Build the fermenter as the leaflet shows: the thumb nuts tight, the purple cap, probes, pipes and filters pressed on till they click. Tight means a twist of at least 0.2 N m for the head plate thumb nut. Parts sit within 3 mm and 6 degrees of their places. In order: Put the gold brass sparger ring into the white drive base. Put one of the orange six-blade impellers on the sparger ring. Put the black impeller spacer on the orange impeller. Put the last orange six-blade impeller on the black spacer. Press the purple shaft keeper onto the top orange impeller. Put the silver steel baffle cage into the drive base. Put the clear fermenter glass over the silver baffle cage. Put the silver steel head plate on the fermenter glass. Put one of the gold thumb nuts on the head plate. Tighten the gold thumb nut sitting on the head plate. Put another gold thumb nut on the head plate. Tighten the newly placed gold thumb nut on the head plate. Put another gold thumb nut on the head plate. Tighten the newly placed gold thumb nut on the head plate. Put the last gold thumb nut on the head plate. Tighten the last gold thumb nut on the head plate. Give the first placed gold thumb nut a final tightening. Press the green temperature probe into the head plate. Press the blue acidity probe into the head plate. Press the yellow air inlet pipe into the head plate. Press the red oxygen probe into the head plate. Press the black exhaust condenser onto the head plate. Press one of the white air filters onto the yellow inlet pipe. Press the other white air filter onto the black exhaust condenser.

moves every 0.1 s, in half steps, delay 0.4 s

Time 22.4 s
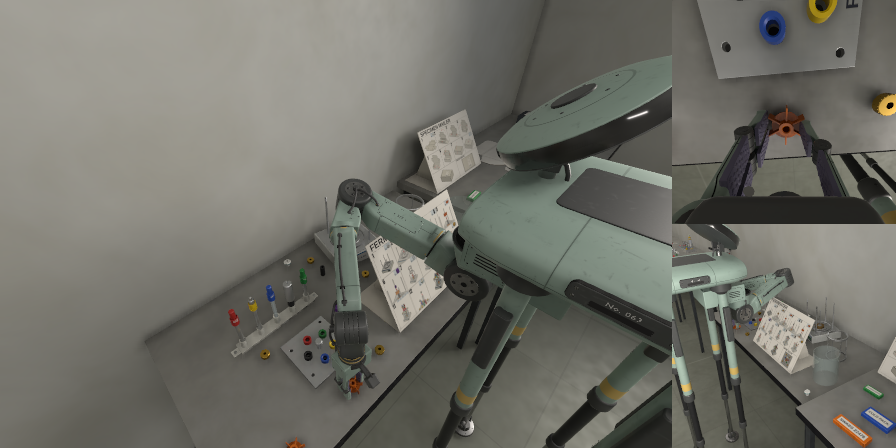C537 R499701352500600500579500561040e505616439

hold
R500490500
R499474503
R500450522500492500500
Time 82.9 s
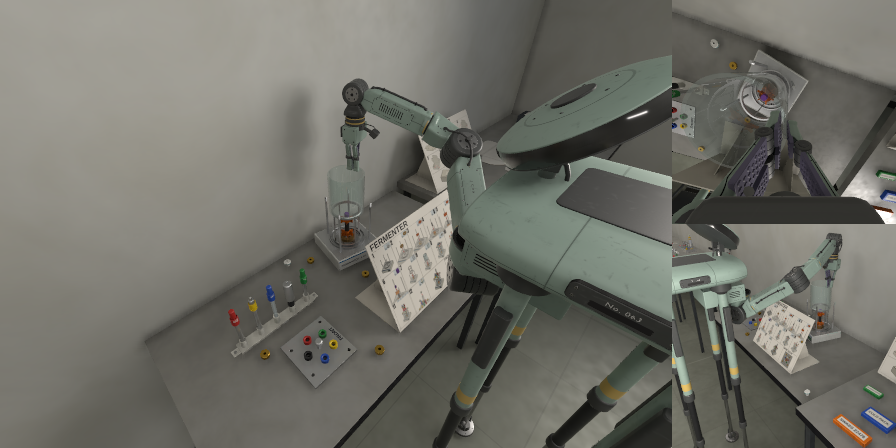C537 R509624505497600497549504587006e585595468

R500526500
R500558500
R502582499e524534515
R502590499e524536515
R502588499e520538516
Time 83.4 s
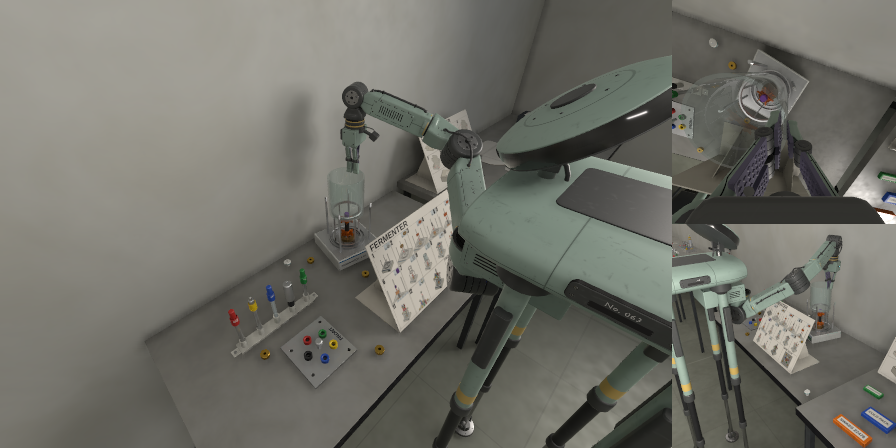C537 R508625505497600497549504587006e585596468

R502584499e517540515
R499562498e509530511
R501538497
R502512499
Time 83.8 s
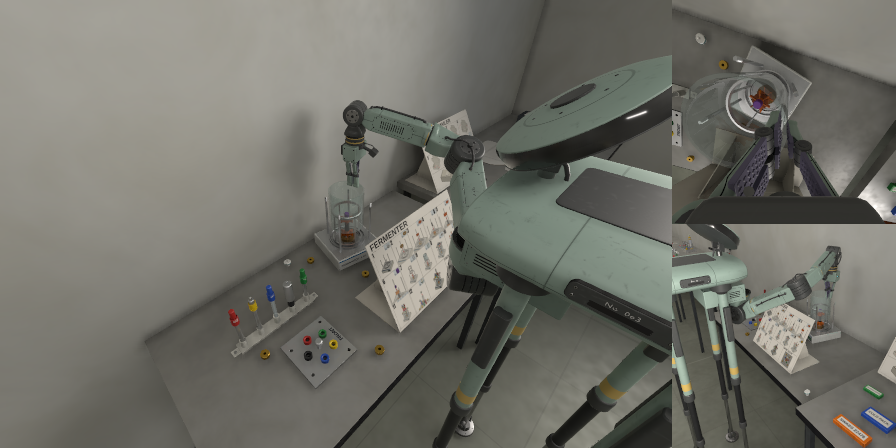C537 R508642505497600497550504587006e590602471

hold
hold
R499500498500500500512
hold
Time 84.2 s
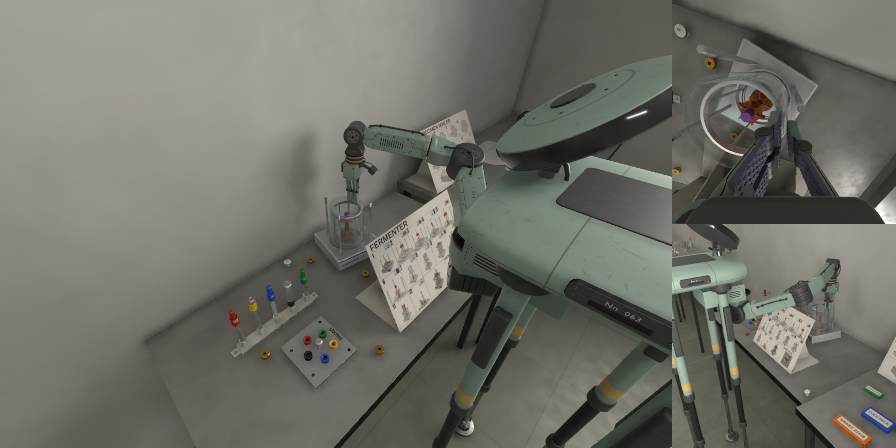C537 R508656505498600497550504587006e593609473

hold
hold
hold
hold
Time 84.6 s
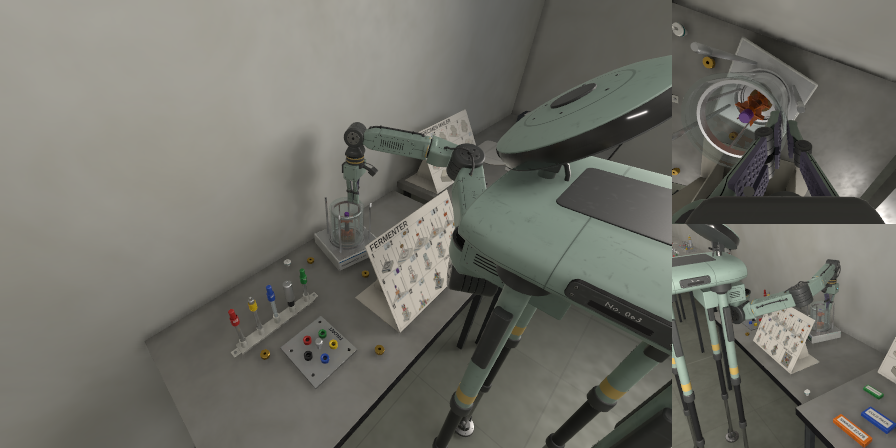C537 R508657505498600497549503587007e593609473

R500492500
R500478500
R497458485
R490440459
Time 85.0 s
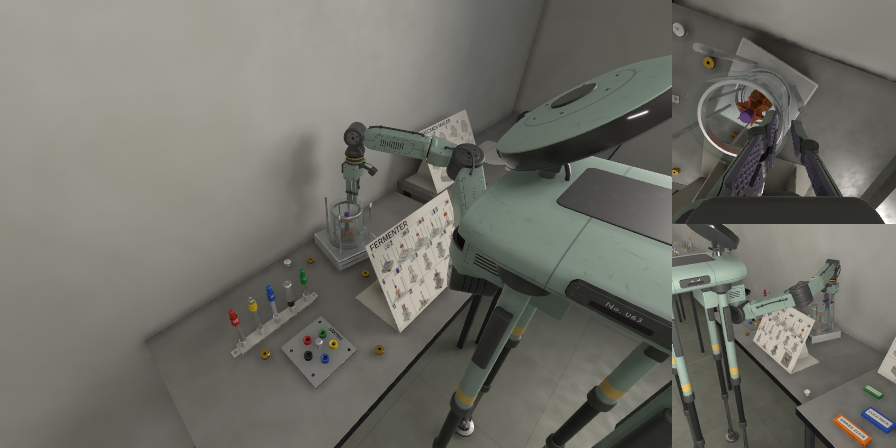C537 R508657505497600497549504587018e593609473

R481440431502500499518e496460483
R476458408
R477478398e493496500
R475488392499500498500
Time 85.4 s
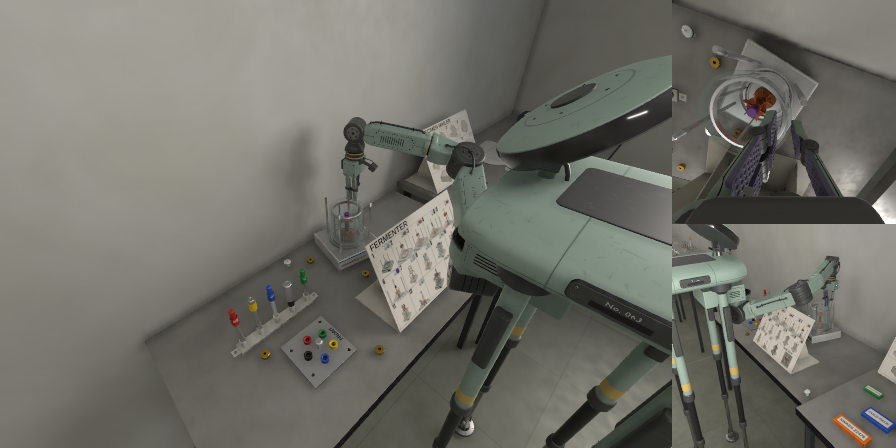C537 R508651503497600497549504587018e592607473

R474498393
R474508393502500499500
R474516393e470512510
R474522393e460516512
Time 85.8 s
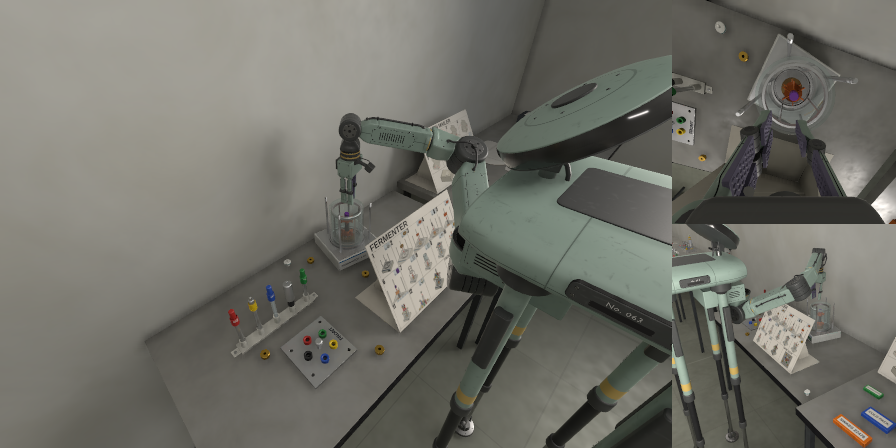C537 R503643483498600498550503587034e591602471

R473526396e458504506
R473526396e448510508
R473528396e438522511
R473532396499500498500
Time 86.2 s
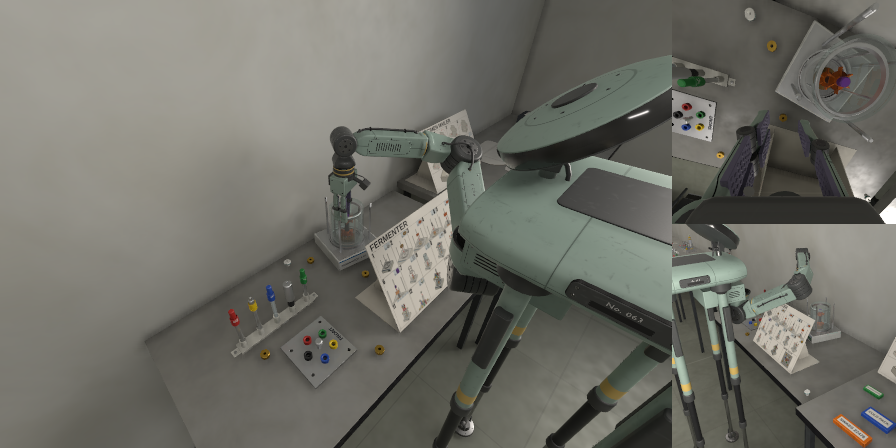C537 R497644460499600500550501587036e587602471

R474530398e426514500
R473530396e416522500
R471532397
R472534399
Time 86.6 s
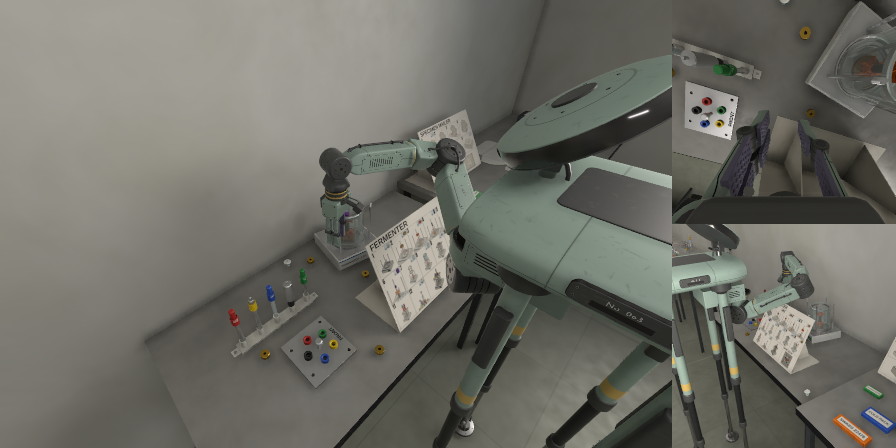C537 R492650438499600499550501587036e576604473

R475532399e409520481
R474532398e403526475
R473534400500500500500
R475534402
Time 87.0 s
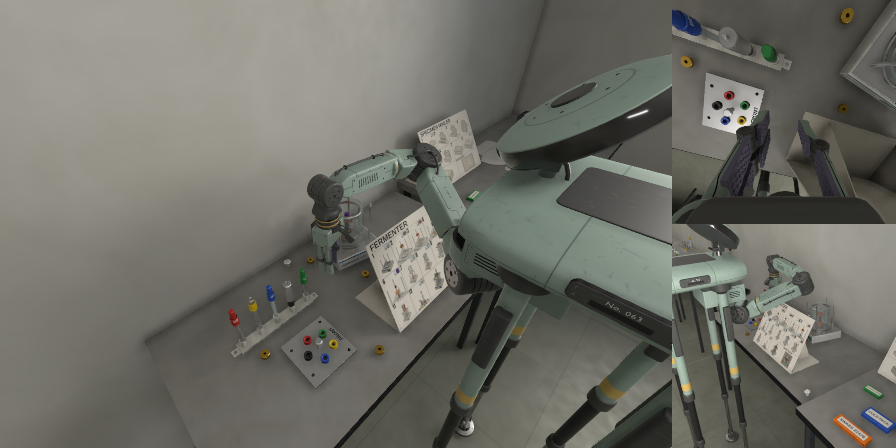C537 R486657416500600500550500587036e559606472

R476530408
R481524427e431522464
R487516454e451536479
R494508480
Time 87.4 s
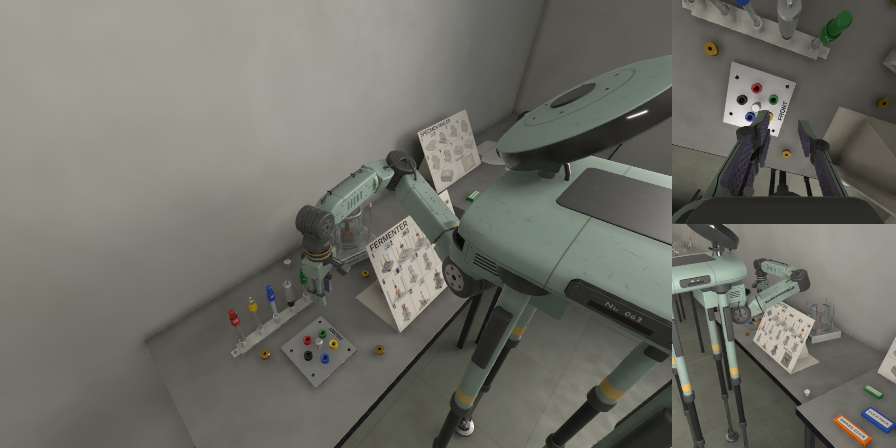C537 R480665394500600500550500587036e539609466

hold
hold
hold
Re506486498
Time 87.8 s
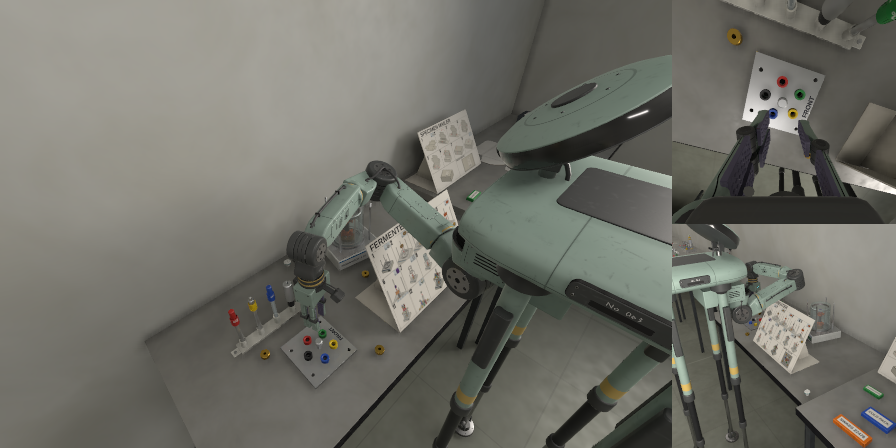C537 R477669380500600500550500587036e524612458

Re515460493
Re520442487
Re521438484
Re521440481
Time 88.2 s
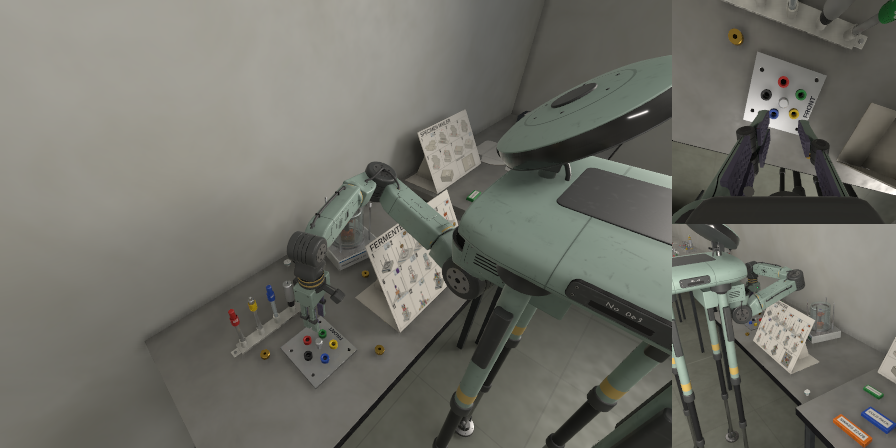C537 R477669380500600500550500587036e523613458

Re520450482
hold
hold
hold
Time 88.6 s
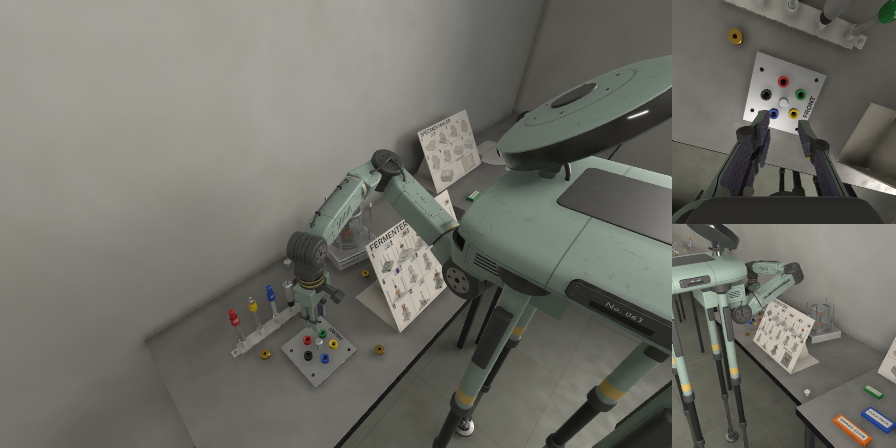C537 R477669380500600500550500587036e527603455

R498524501e483536511
R497550499e469574522
R497572499e465584520
R497580499
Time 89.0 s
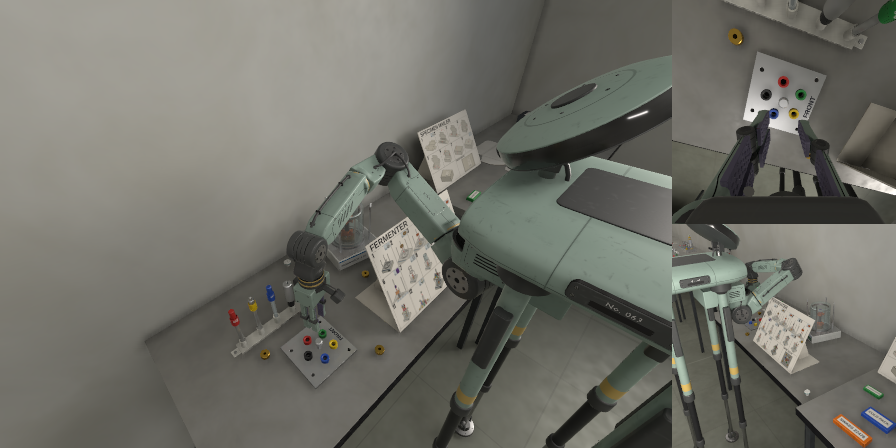C537 R477669380500600500550500587036e529596453

R500582500
R500578500
R498566501
R500552500e492518498
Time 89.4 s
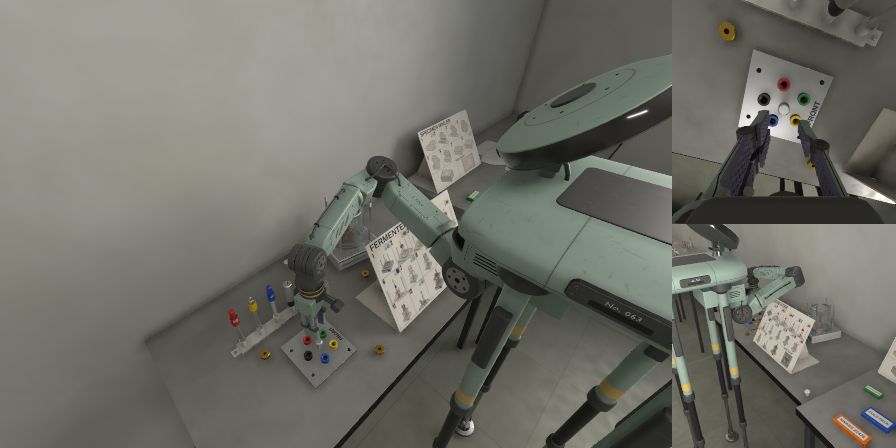C537 R476681380500600500550500587036e524608457

R500528500e496506498
hold
R500500500
R500500500500500500472
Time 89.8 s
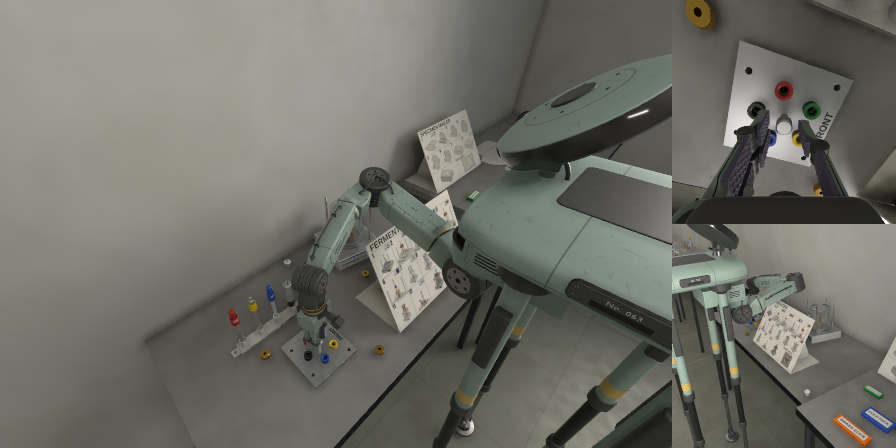C537 R476696380500600500550500587036e521618457

hold
hold
hold
hold
hold
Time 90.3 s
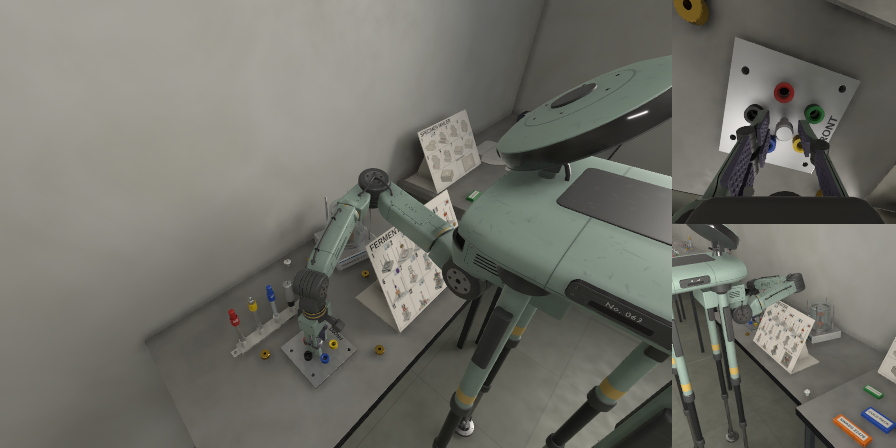C537 R476699380500600500550500587036e520618457

hold
hold
hold
hold
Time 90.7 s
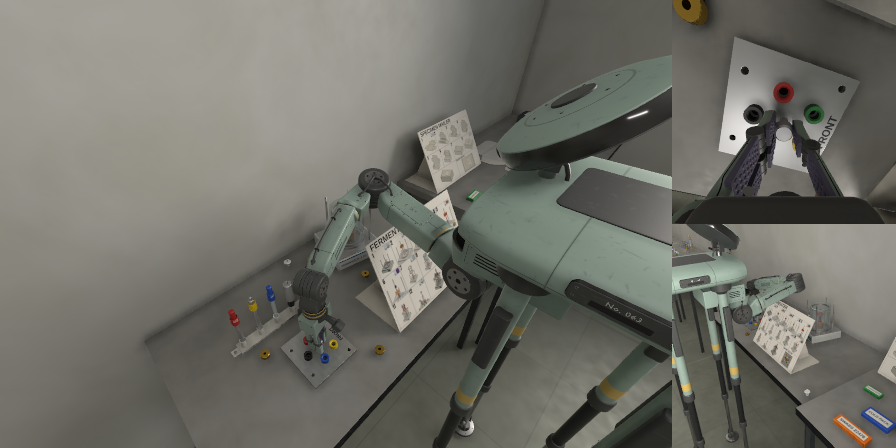C537 R476699380500600500550500587021e520618457

R500488500
R501472502
R503442508501510502500
R507418515501524502500
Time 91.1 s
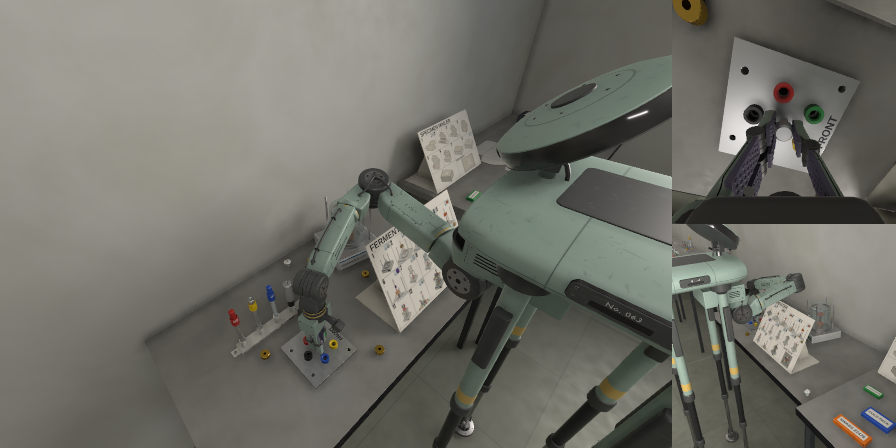C537 R476699380500600500550500587020e520618457

R510400522500534500500e537468517
R513398527498538501500e541482523
R511404528499540503500e537486521
R514412529501540502500e531494518
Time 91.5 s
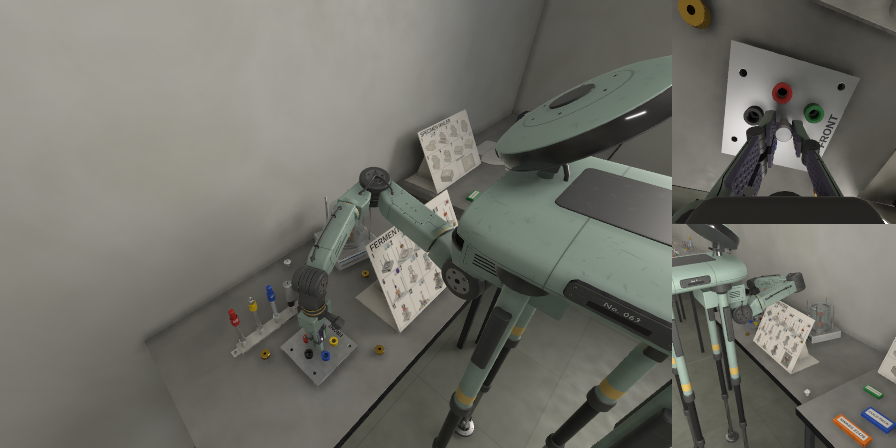C537 R476694381500600500552500585020e522616458

R512414530500540500500
R512418533500538500500
R512420540500538500500
R511426543500538500500
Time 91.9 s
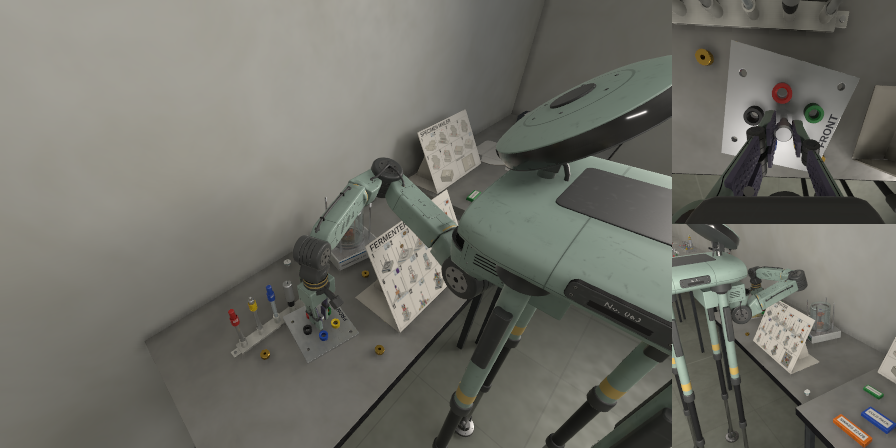C537 R479675387500600500573500568020e529611462

R511432550501540502500
R511436557501540502500
R513444563500538500500
R511448569500538500500e561476510
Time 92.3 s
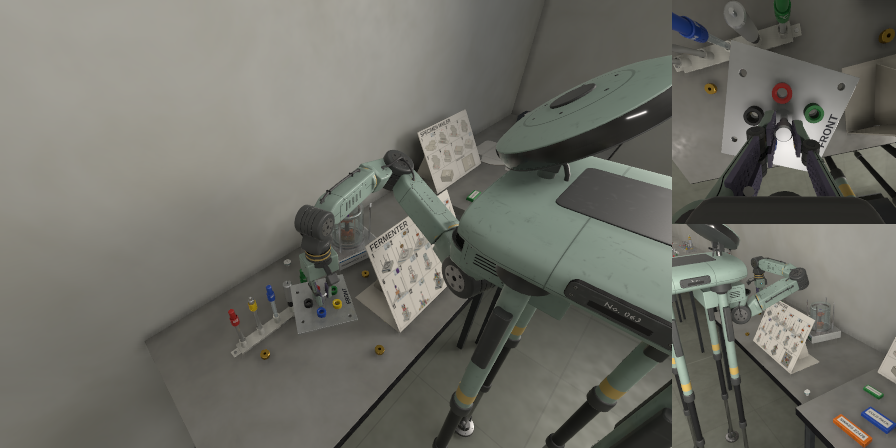C537 R482659394500600500590500544020e537607464

R511454579501540502500e564482511
R511460583501538502500e561488510
R513466587500538500500e561492510
R516470583500538500500e558492508
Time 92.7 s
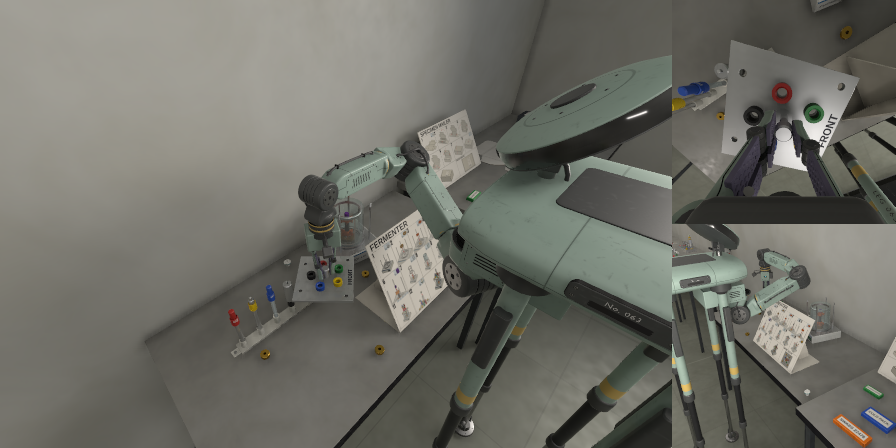C537 R484647406500600500599500516020e549601467

R521474580501540502500e555494505
R523478580503540501500e556492502
R525480579500540500500e555494500
R528482572500538500500e551494498
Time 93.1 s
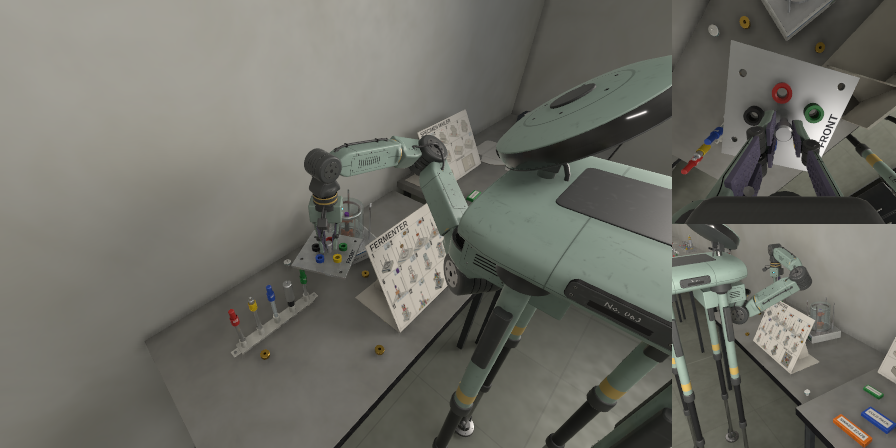C537 R486640424500600499599500487020e562599469

R530484571500538500500e551496498
R530486564502534499500e546494497
R525488553502528499500e536496496
R520490537503522501500e526496495
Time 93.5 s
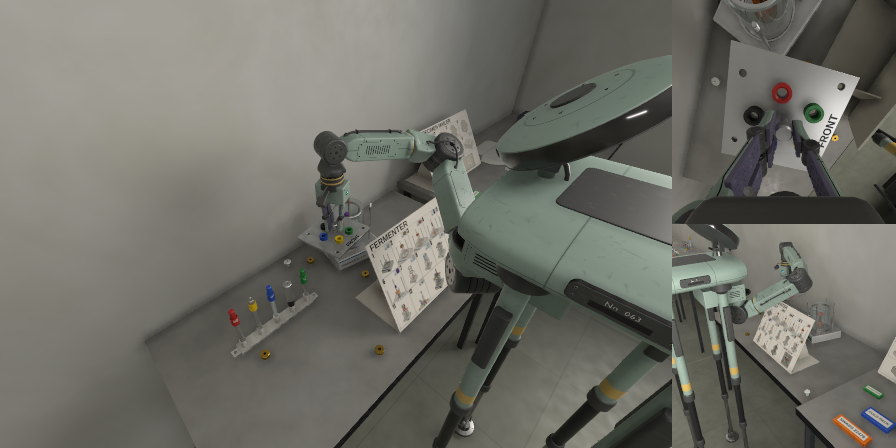C537 R491637441500600500591500458020e574598470

R512490518e515496497
R505490504500504500500e506496498
Re499496498
hold
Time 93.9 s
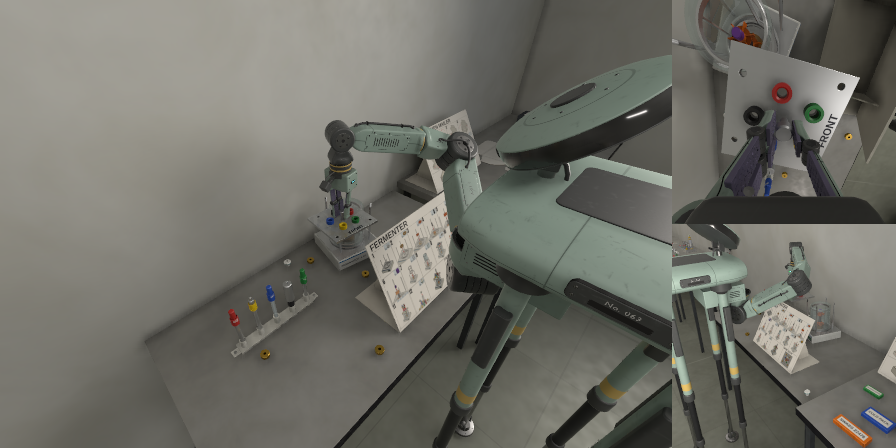C537 R497636455500600500577500436020e583598470

hold
hold
hold
R501488497
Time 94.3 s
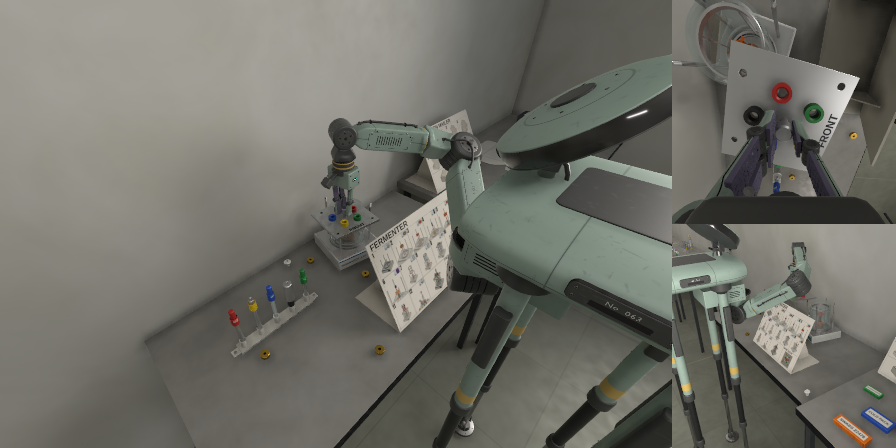C537 R498636457500600500573500432020e585598470

hold
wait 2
R504486528
R506480561
R508476590501502502500
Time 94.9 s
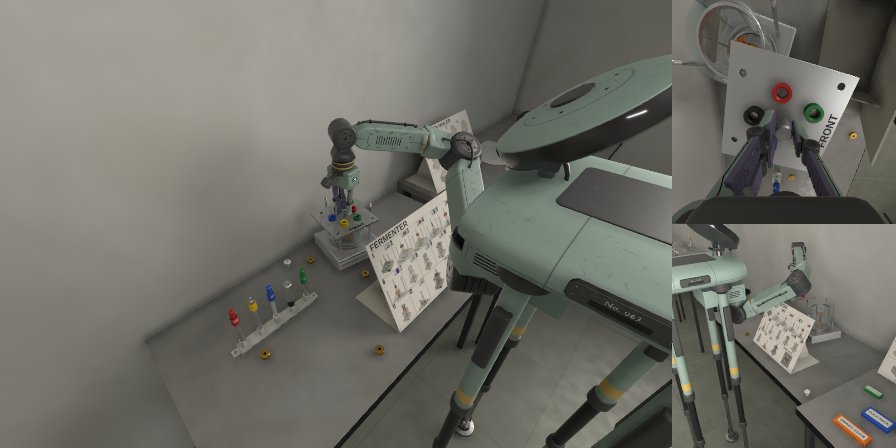C537 R498636457500600500573500432020e585598470

R507478603501504502500e502506503
R507484610e495506503
R505496604502506499500e491508504
R504514576e494514506
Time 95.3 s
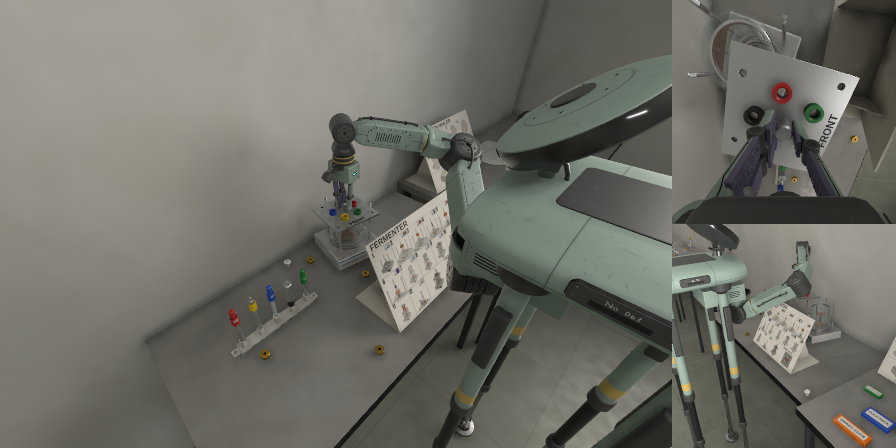C537 R499634466500600499574500432020e585599470

R503528548e501520509
R500526519e504518507
R501516504e507510503
R501510497e506504501
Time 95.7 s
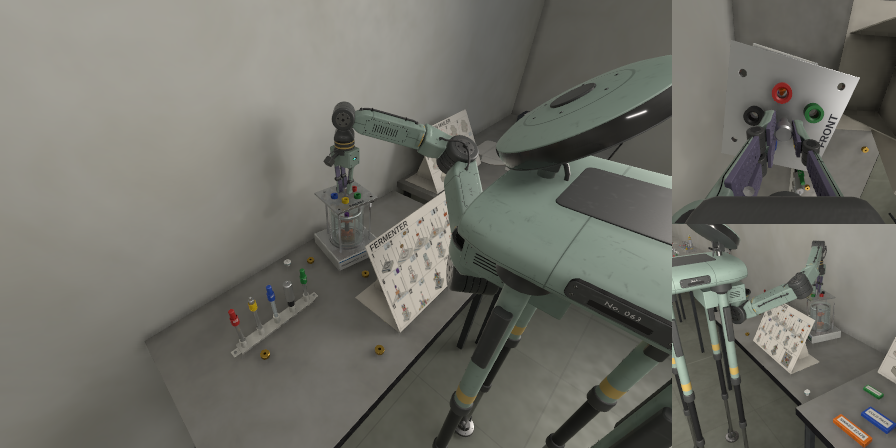C537 R500634488500600499571499430020e585601471

R501506497e506504501
R501504497e504502499
R502504499e504504499
R502498499e503504501
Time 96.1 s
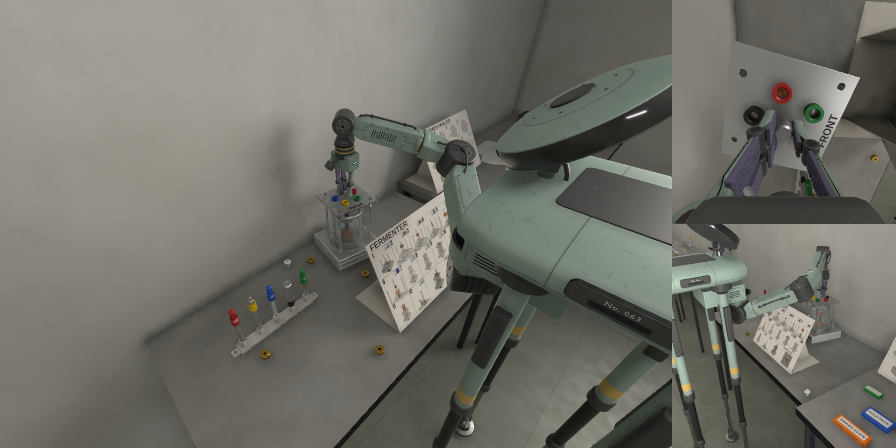C537 R500641492500600500571500429020e585606473

Re502498499
Re501494497
hold
hold
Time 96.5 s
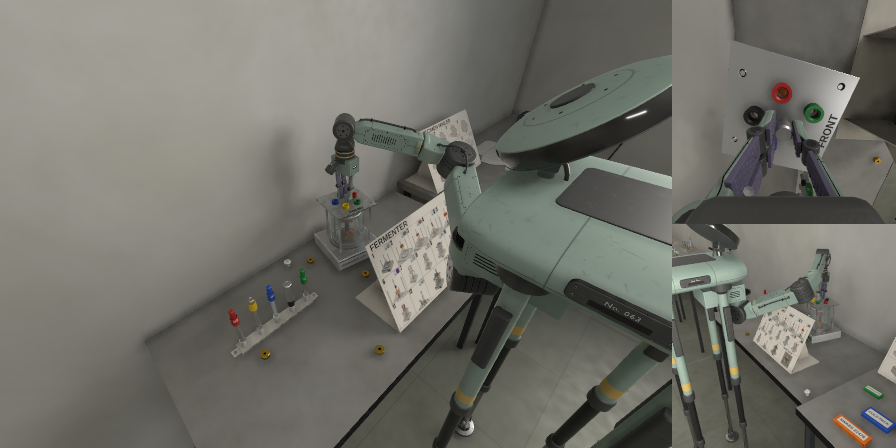C537 R500645492500600500571500429020e586607474

R500506500
R499518498
R501514497
R502496499
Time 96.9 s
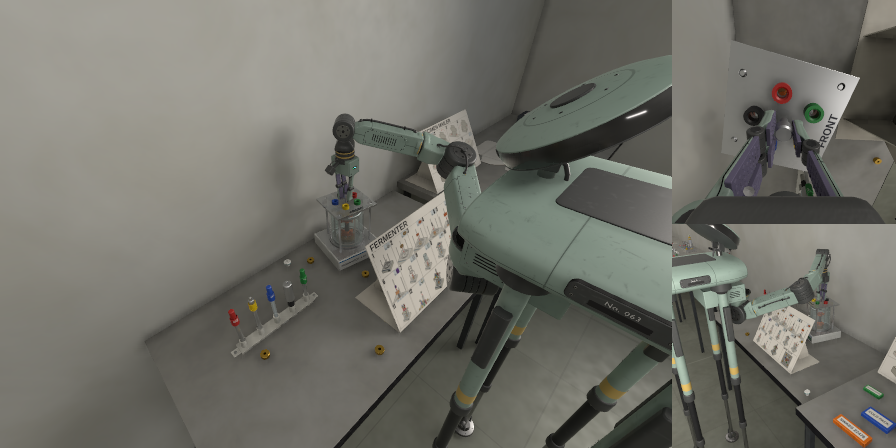C537 R500645492500600500571500430020e586607474

hold
hold
R501500497500500500512
hold
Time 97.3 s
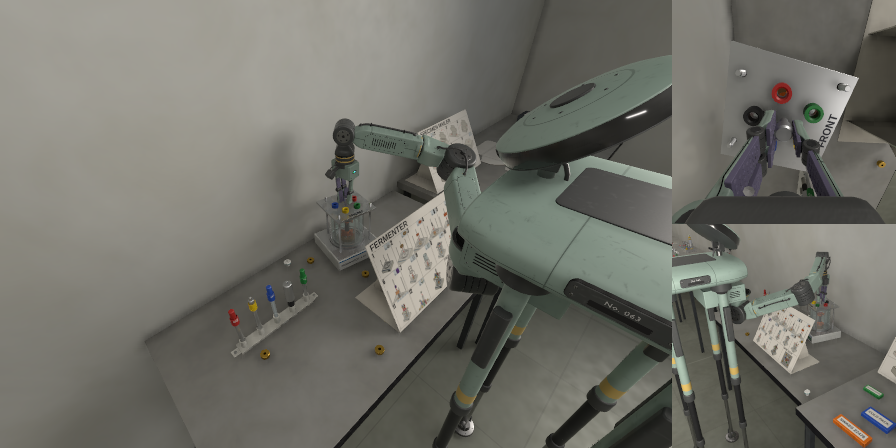C537 R500649492500600500571500429020e586609474

hold
hold
hold
hold
R501486502e499488496
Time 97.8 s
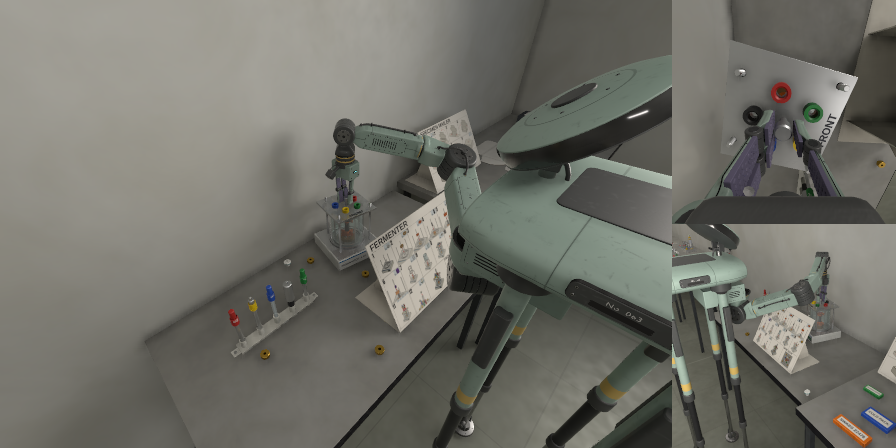C537 R500648492500600500571500430026e586609475

R501462502e495476492
R507446486500498500500e500472488
R521446455499492498500e516474487
R535464429499486498510e535480487
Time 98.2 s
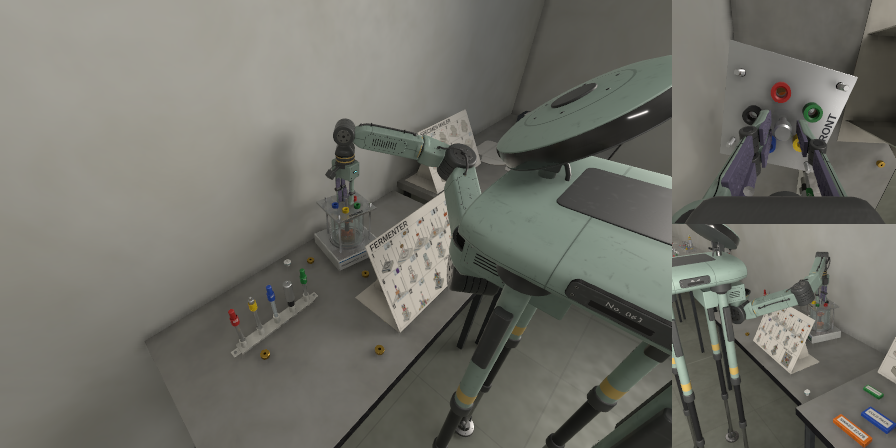C537 R500649492500600500571500430032e586609475

R543496415498482497500e546494489
R545526411498480497500
R544546417498482497500
R538562423497482495500
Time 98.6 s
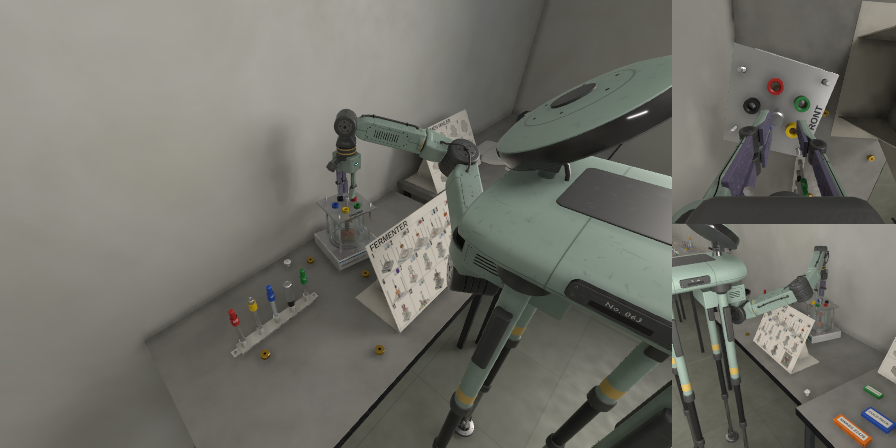C537 R503639488500600500573500431032e587604472

R532574429497480495500
R525586439497480495500e520536509
R514594452495480496500e509538511
R507600462495480496500
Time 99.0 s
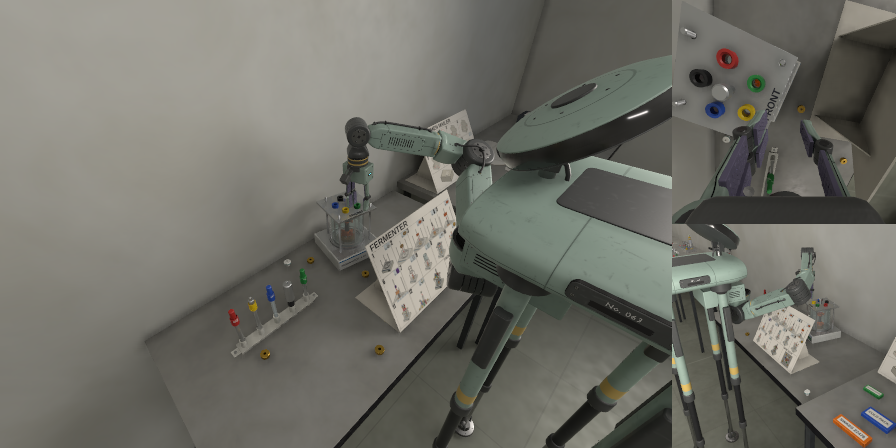C537 R512643470502600500581498442042e598605471

R500602471496480498500
R496588479498482497500
R494570487498486497500
R496544493499490498500
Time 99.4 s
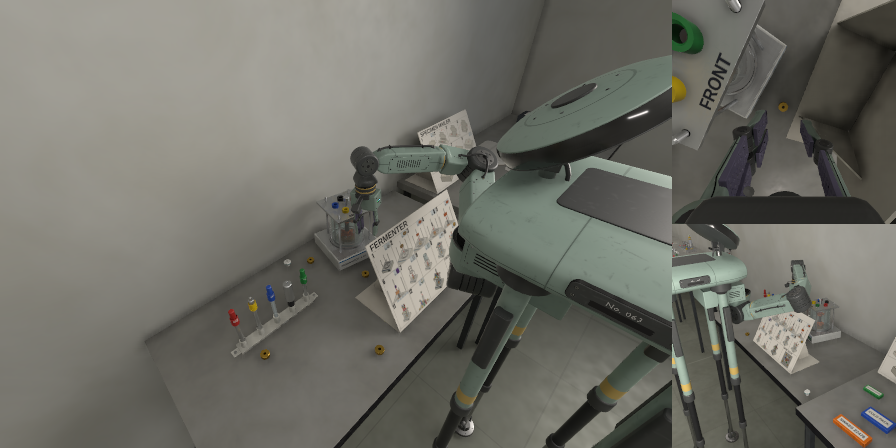C537 R517660457506600499589495454042e602613473

R498518497
hold
hold
hold
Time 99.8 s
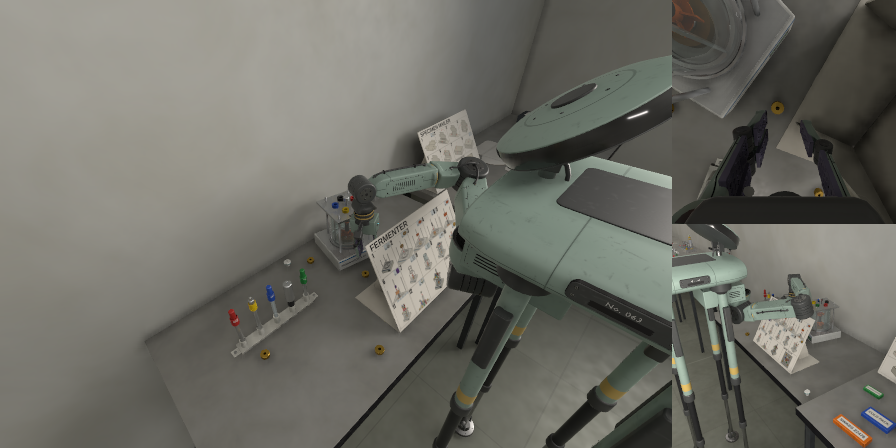C537 R517679452509600498594491466042e599622476

hold
hold
R499500503
hold
hold
